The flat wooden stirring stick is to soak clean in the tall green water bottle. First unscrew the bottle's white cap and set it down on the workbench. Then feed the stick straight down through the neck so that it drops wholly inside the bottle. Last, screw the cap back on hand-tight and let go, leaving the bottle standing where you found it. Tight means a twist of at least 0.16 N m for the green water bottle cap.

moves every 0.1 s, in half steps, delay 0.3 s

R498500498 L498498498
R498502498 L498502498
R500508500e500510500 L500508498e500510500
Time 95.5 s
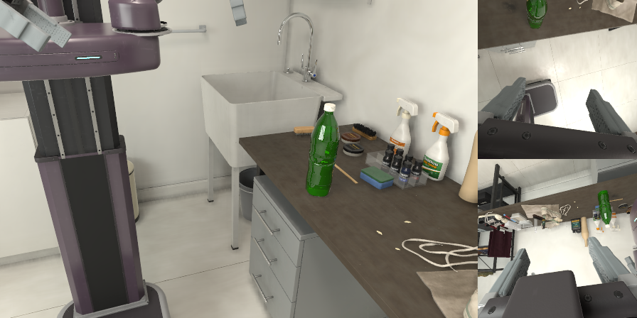C527 R431522400577563504486511598094e368423421 L504523491525594477496478403094e455419469

R500518500e498520502 L500518500e500520500
R498528498e498530502 L498528500e498530498
R498536498e500538500 L498536498e498538500
R498544498e502544498 L498542498e502542502
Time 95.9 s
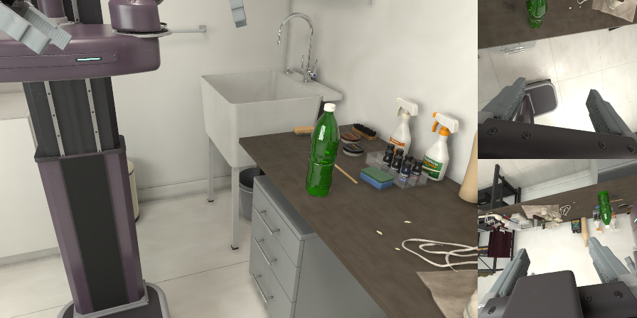C527 R431524400577564504486511598094e368424421 L504524491525594477496478403094e455420470

R500552498e506546490 L500550498e506542506
R500550500e506546492 L500548500e506542506
R500542500e500542500 L498542500e500542500
R498540498e500542500 L498542498e500542500
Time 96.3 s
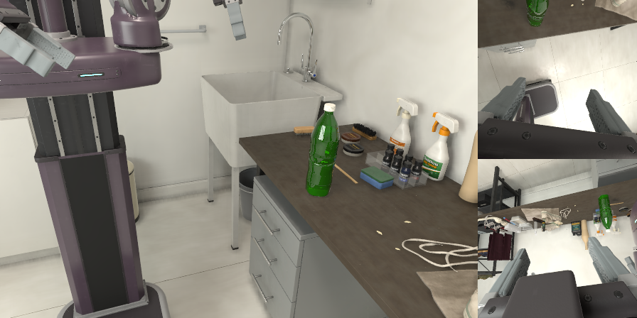C527 R431533400577563504486511598094e368432421 L504533491525594477496478403094e455427470

R496540498e500540500 L498538498e498542498
R498540498e498540502 L498538498e498542498
R500542500e500542502 L498540500e500542500
R500542500e500542500 L500542500e502542502
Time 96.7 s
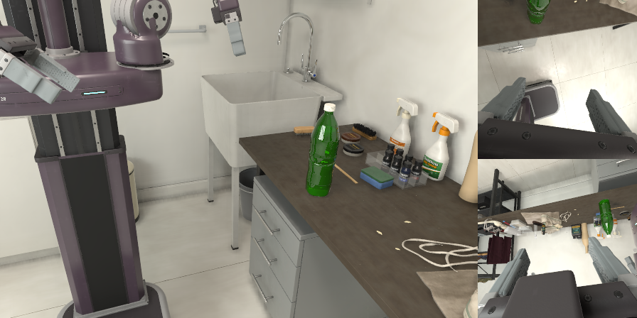C527 R431543400577563504486511598094e369442420 L504543491525594477496478403094e456437471

R498540498e498540502 L500540498e500542500
R498540498e500542500 L498540498e498542498
R498542500e500542500 L498540498e500542500
R498540500e500540502 L498538498e500542500
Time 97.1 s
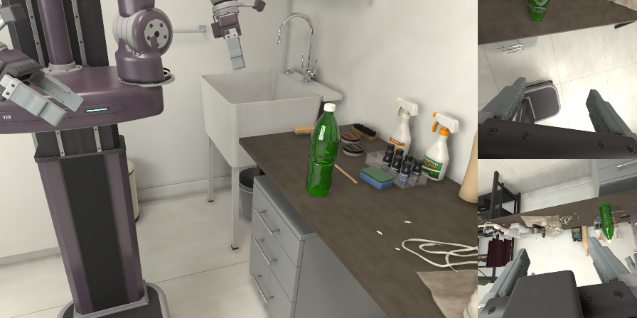C527 R431552400577564504486511598094e369451420 L504553491525594477496478403094e456446471

R500538498e500540500 L498538500e500542500
R500540498e500542500 L500540500e500542500
R498540500e498542502 L500540498e500542500
R498542500e500542500 L498540498e500542500
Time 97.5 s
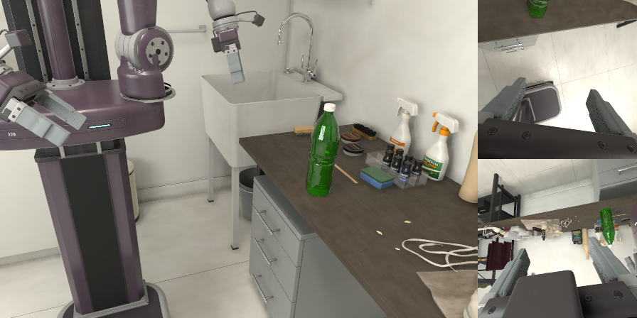C527 R431561400577563504486511598094e369460420 L504561491525594477496478403094e456455470

R498542498e502542498 L498540500e500542500
R500540498e500540502 L498538500e498542500
R500540500e498542502 L500540498e500542500
R498540500e500542500 L500540498e500542500
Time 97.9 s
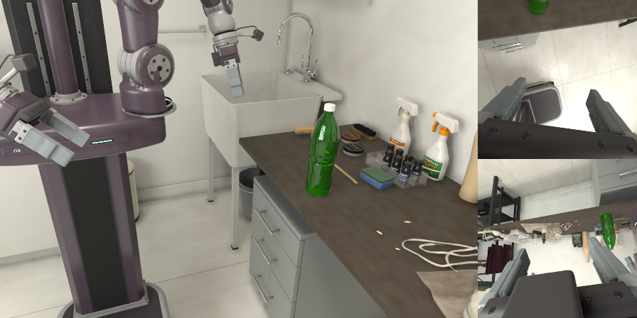C527 R431570400577563504486511598094e369469420 L504571491525594477496478403094e456464470

R498536498e498540504 L498538500e498542498
R498528498e492536512 L498528500e492540492
R498520500e494526510 L498518500e494528494
R500510500e498512502 L498508498e498514498
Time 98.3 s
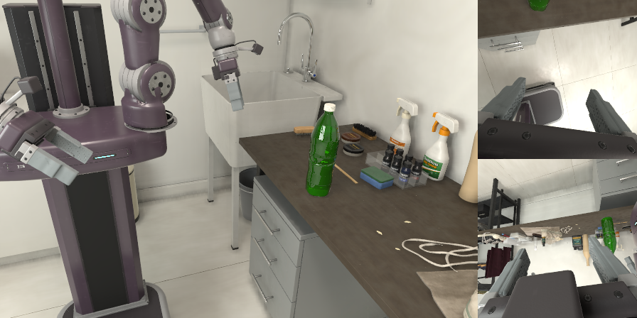C527 R431579400577563504486511598094e369479420 L504580491525594477496478403094e456474470

L500502498
hold
hold
hold
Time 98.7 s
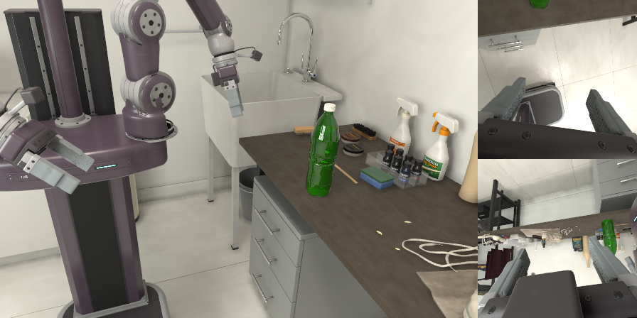C527 R431583400577563504486511598094e368484422 L504583491525594477496478403094e454480469

R504502500492488502500 L506498500506520496462
R510502500484472506500 L516496500514544492500
R518502502474456512500 L526494500520568486500
R524502502464446514500 L534492500526588484500
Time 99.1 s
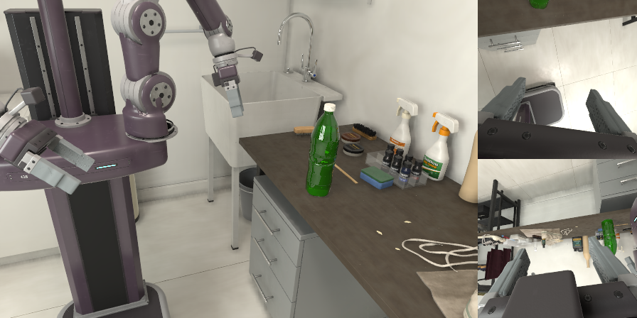C527 R431583400577564505485512598094e368484421 L504583491525594477494478403094e455480469

R526504502458440514500 L538490500528596482500
R526504500456438512500 L538488500526596482500
R526502500454438511500 L538488502526596482500
R526502498452440511500 L538490502528596482500
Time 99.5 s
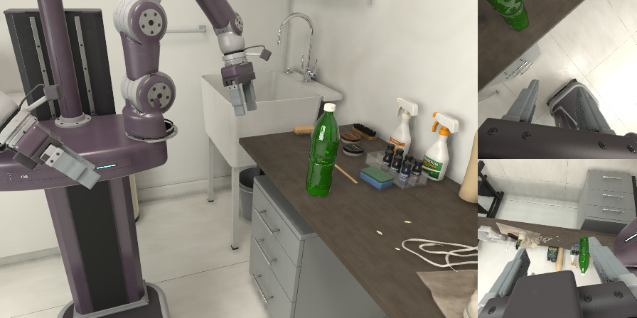C527 R436584401568572515450530581094e371484420 L510582491522595480441497420056e457480470

R526504498452440511500 L538490502528596484500
R524504496450438509500 L540488502528596484500
R526506494450436509500 L540488502526596484500
R526508494450438509500 L538488500526596486500
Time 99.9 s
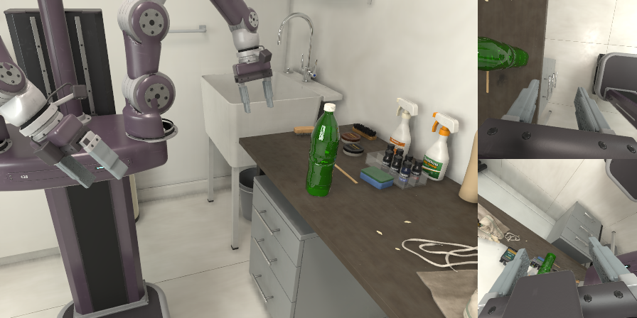C527 R442585401553583516418546535094e375484419 L519580492521597484403518482056e461481472

R526510494448438507500 L540488502528598488500
R528510494448436507500 L540488502530598488500
R528512494448434507500 L540488502528596488500
R532516494450434505500 L540488502528596488500
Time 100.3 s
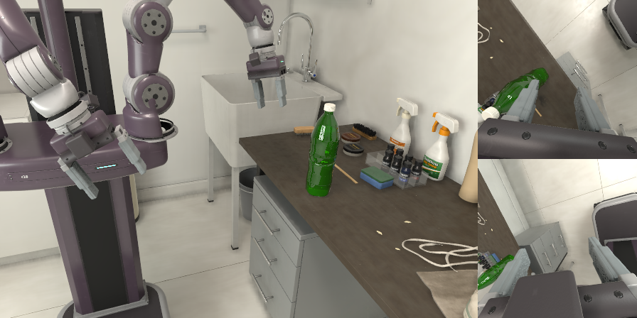C527 R448587400542591505413542475094e381484420 L529577493520597489420523556056e465482473

R544530494456444502500 L540488502530596490500
R554542493464456494500 L540488500530592492500
R554542495478474490500e548538495 L534490500524576494500e512502500
R548538499490490488500e524552500 L526492500520560496500e518500500
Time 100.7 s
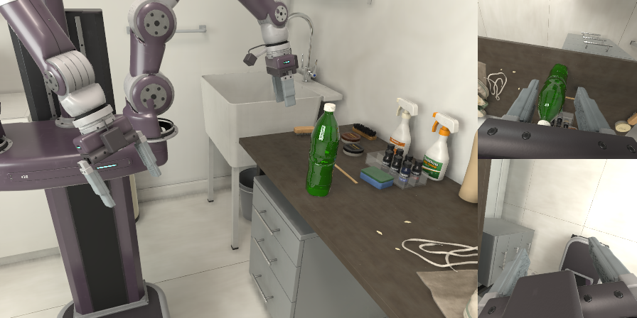C527 R456590399539591490438518424094e387485421 L538575494522597494482510598056e470483473

R542534498494496486500e504564506 L520492502518552496500e510498500
R546540499492494484500e498580506 L522490504520558496500e506498500
R562552499490488480500e506600502 L532490502526574496500e508500500
R576562499488480474500e514612498 L542488502530588498500e526508500
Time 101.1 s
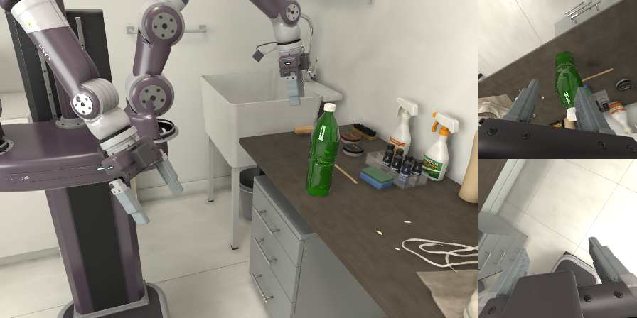C527 R468599398548586485454510412094e398494420 L546574494523597499537492593056e474484473

R580564499486472472500e524610490 L546488503534594498500e528510500
R576562501486468470500 L544488502534594498500e524510498
R570556499488470468500 L542486502536592500500e524510498
R566552499490472466500 L542486502538592500500e526510498
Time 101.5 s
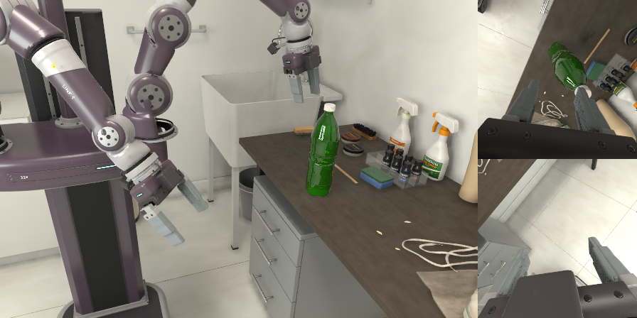C527 R484612399563576486467509406094e400514420 L553571495525597504582476553056e478485473

R562546499490476466500 L542486502538592502500e526510498
R558538499492478466500 L540490502538592504500e526514498
R554528501494480464500 L536498504538592508500
R546518503494482466500 L528506506536584510500
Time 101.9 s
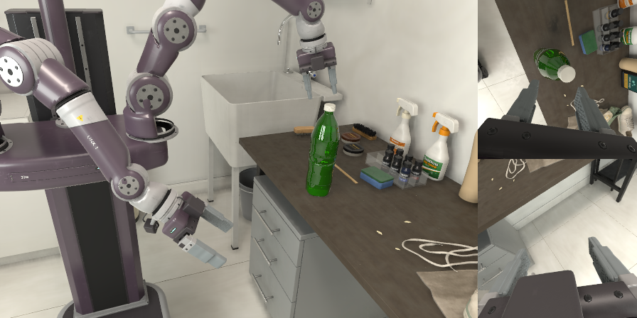C527 R500624400581559497492506400094e409535416 L563569496529595511594474479056e483487473

R534508502494486474500 L516514506528566510500
R520502500498492482500 L506514504518544510500
R506500496500498490500 L500506502508520504500
R498498496
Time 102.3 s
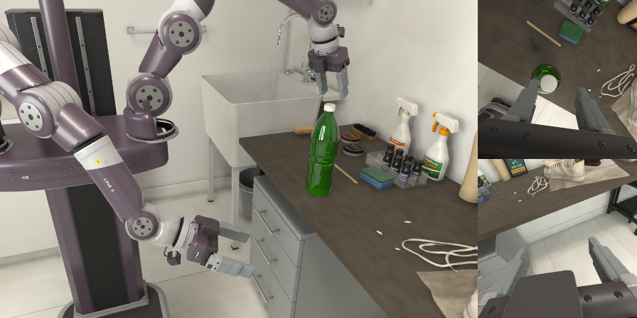C527 R512630402592538509509501400094e416554412 L571570497531594516561494421056e489490473

L496498502500500500500
R498498498
hold
hold
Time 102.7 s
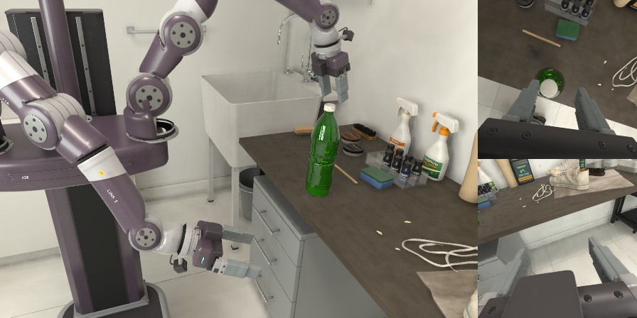C527 R514630402594533511511500401094e417559410 L572571497530594517550500413056e491491473

L496498500
R498496500 L494496500
L494496500
R496496500
hold
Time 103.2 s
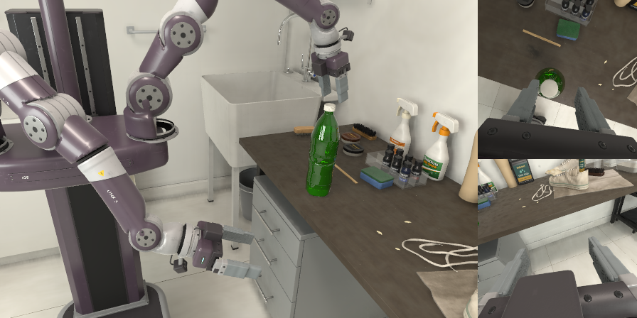C527 R514630401594533510511500401094e417559410 L572571498530594517550500413056e491491473

hold
L486510506500498500500
L476524512498496500496
R498498500 L486532512
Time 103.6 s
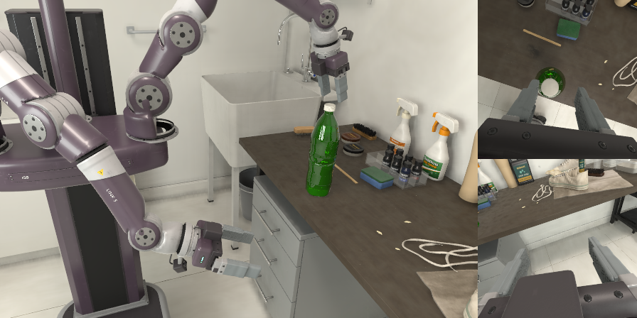C527 R514630401594533510511500401094e417559410 L571571498530594517550500413056e491491473

L502534510500498498495
L508532508
L506526504500500500495
L504514502
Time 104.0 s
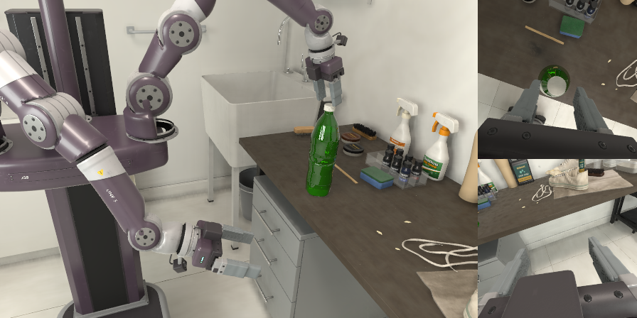C527 R514630401594533510511500401094e417559410 L568576499529594517551499414052e490491474

L500504502
hold
L496498500500500500460
L498498500500500500460
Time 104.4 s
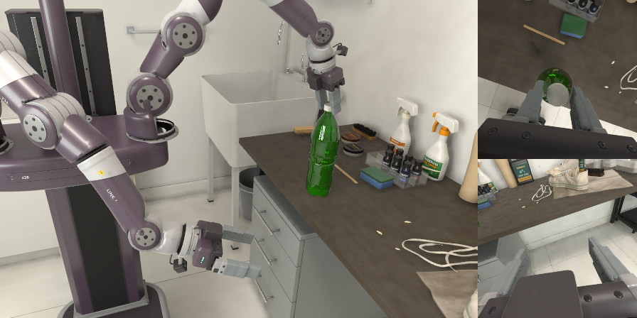C527 R514630401594533510511500401094e417559410 L570582500529594517551500414042e494494475

L498498500500500500490
L498498500500500500490
L498498500500500500490
L498494500
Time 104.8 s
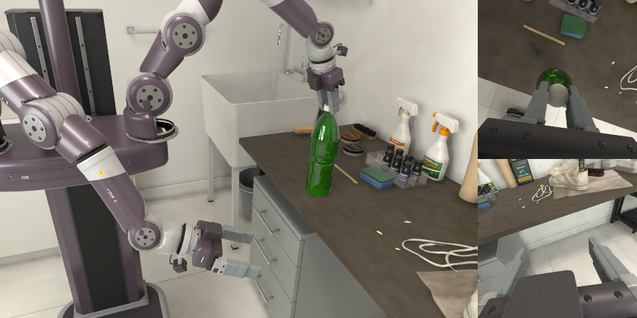C527 R514630401594533510511500401094e417559410 L570582501529594517551500414030e494494475

L498488500
L498482500
L496474500
L496474500
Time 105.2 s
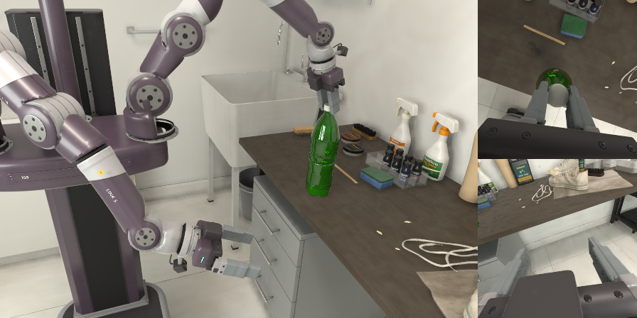C527 R514630401594533510511500401094e417559410 L570582500529594517551500414030e494494475

L496474500
L496482500
hold
hold
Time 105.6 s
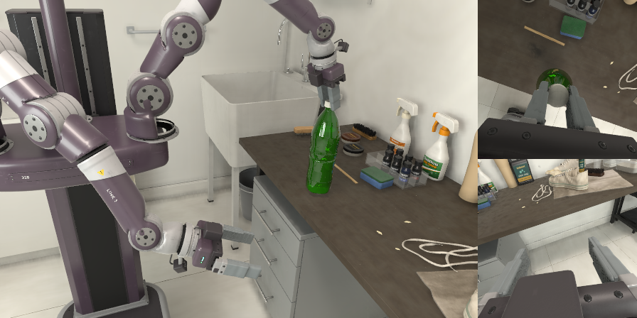C527 R514630401594533510511500401094e417559410 L570579500529594517551500414030e493493475

L494494494500502498500
L492492486500504498500
L486492470500508500500
L480492456500512500500
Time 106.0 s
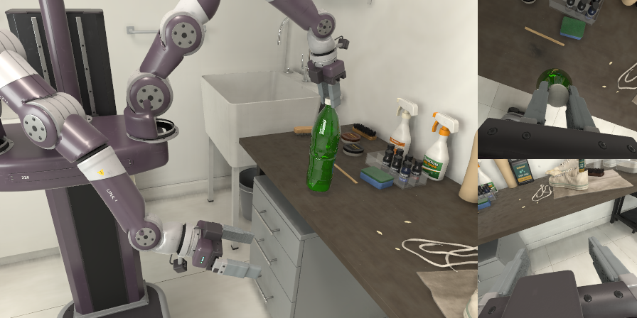C527 R514630401594533510511500401094e417559410 L570577500529594517551500414030e492492475

L477492440500514500500
L473492428500518500500
L467492416498522500500
L465492410498524500500
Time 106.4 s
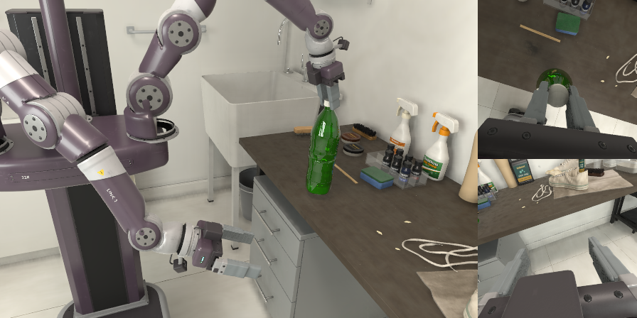C527 R514630401594533510511500401094e417559410 L568577494530594516546500411030e490490472

L465490406498524500500
L465490406500524500500
L463492408500524500500
L463494408498524502500
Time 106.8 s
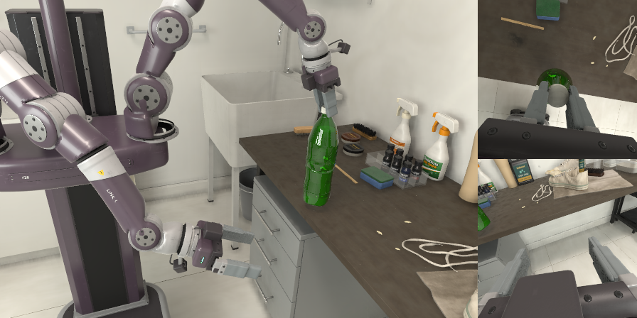C527 R514630401594533510511500401094e417559410 L563576477533594511532500405030e483487466

L463498408498524502500
L465504406498524500500
L465512408498526500500
L465520410498526500500
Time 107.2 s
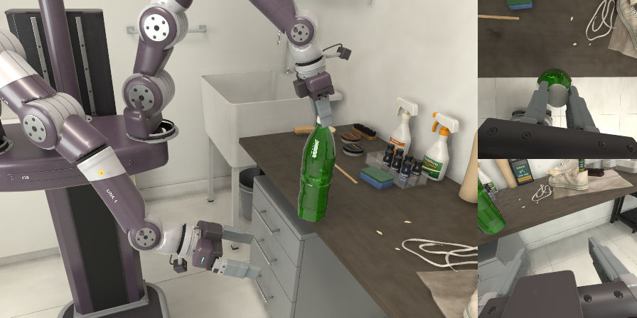C527 R514630401594533510511501401094e417559410 L556576456534594506515501401030e477484460

L465530414498524500500
L467538418498524500500
L469546420498522500500
L471548424498522500500
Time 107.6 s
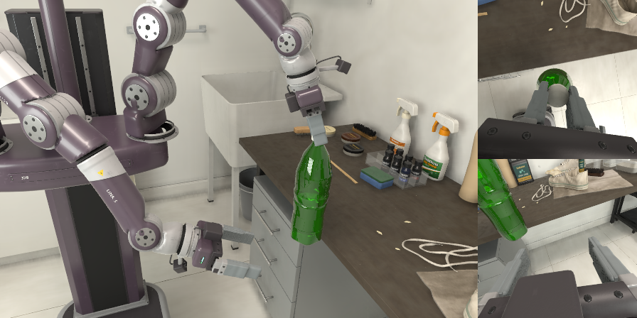C527 R514630401594533510511501401094e417559410 L549579436535594499496501400030e475484454

L473546430498520500500
L473544438498518500500
L477536448500516500500
L482526460500514500500
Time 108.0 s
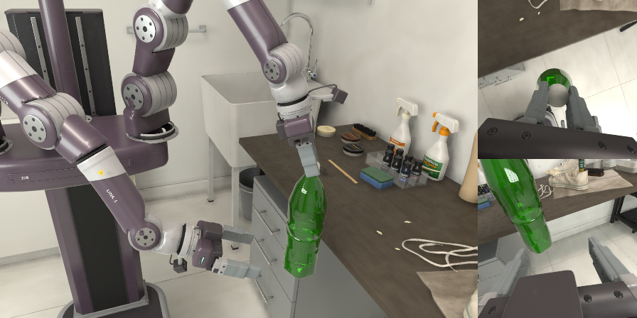C527 R514630401594533510511501401094e417559410 L543590418534594493479501402030e479487446

L488516474
L490508486498504500500
hold
hold
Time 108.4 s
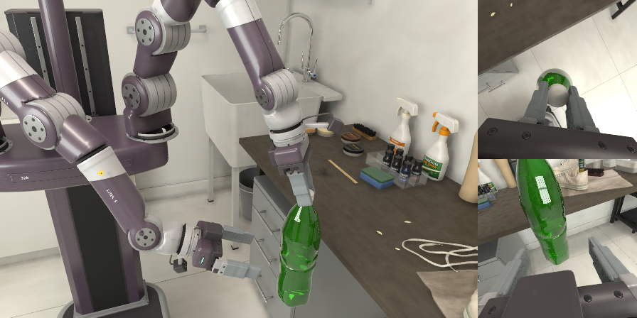C527 R514630401594533510511501401094e417559410 L539599406533594490468501405030e483492439

L496494500
hold
R502498502
R522502508
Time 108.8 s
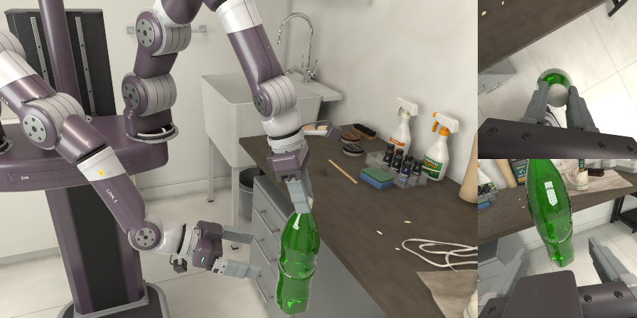C527 R514630401594533510511501401094e417559410 L538601404532594488466500406030e483493438

R544504512498500500500
R558502513
R566498511
R570496511 L496494502
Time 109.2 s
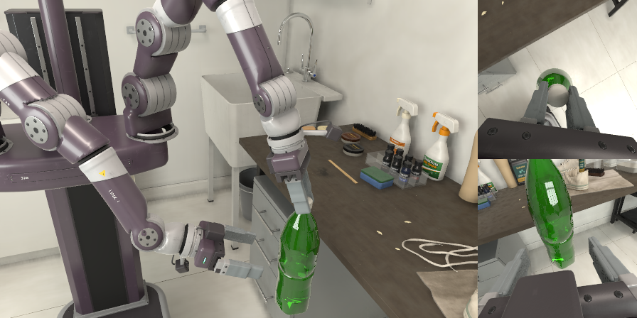C527 R516631402594532510511501401094e418560411 L538601404532594488466500406030e483493437

R568496509
R554496509
R538496506
R522494502
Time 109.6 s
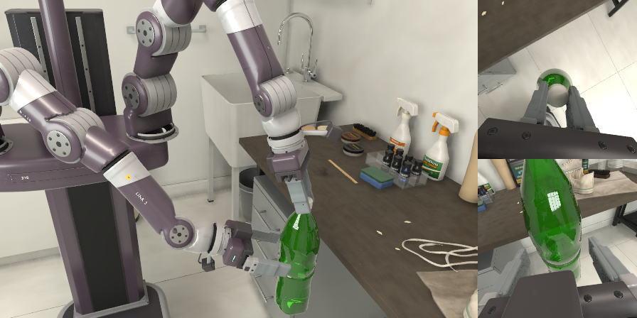C527 R531631404594533510511500401094e425568412 L539601404532594488466500406030e483493437

R510496502
hold
hold
hold
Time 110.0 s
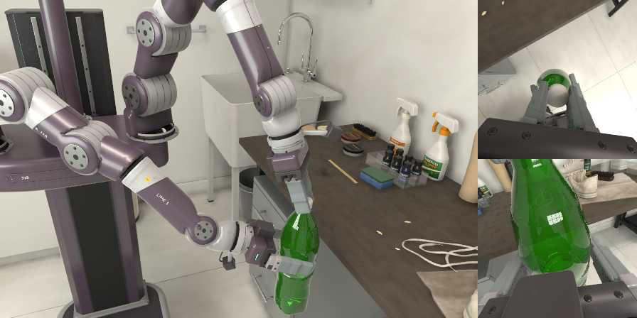C527 R541631405594533510511500401094e430574413 L538601404532594488466500406030e483493438

R496498502500500500460
R496498502500500500460
R496496502500500498460
R498496502500500498490
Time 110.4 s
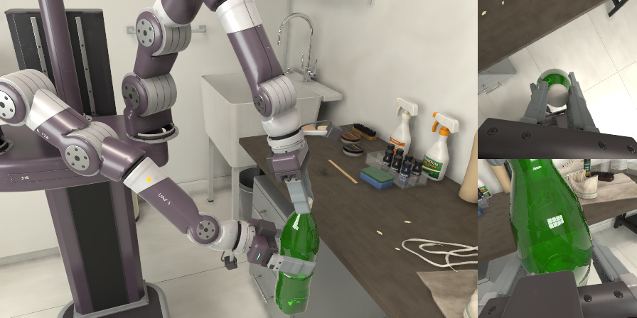C527 R542631405594533510511500401094e431574413 L538601404532594488466500406030e483493438

R498496502498500500490
R496498502498500500490
R496496502500500500490
hold
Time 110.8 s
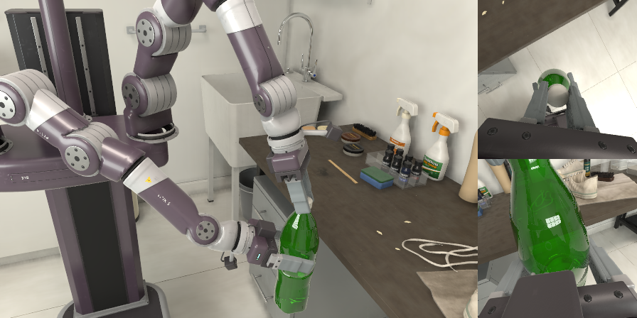C527 R542631405594532510511500401083e430574413 L538601404532594489466500406030e483493437

hold
hold
hold
hold
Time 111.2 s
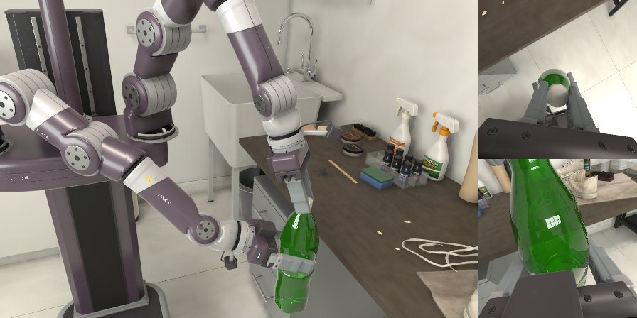C527 R542631405594533510511500401082e431574413 L538601404532594489466500406030e483493438

hold
R496496504
hold
hold
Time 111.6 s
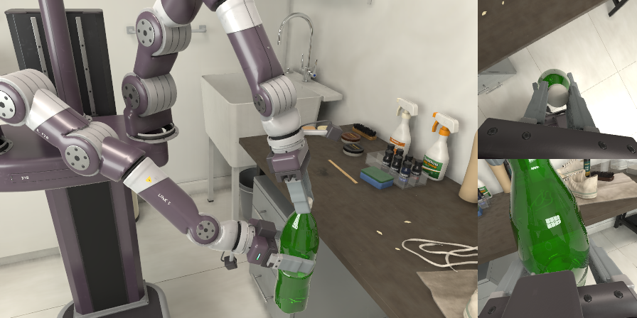C527 R542631405594533510511500401082e431574413 L538600404532594488466500406030e483493438

hold
L498498500500500498522
hold
hold
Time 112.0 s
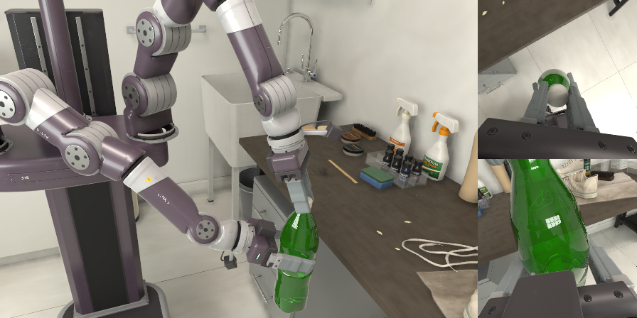C527 R541631405594533510511501401082e430574413 L538600404532594489466500406030e483493438

hold
L496494504502500506500
L496488504506500518500
L494484502510500526500
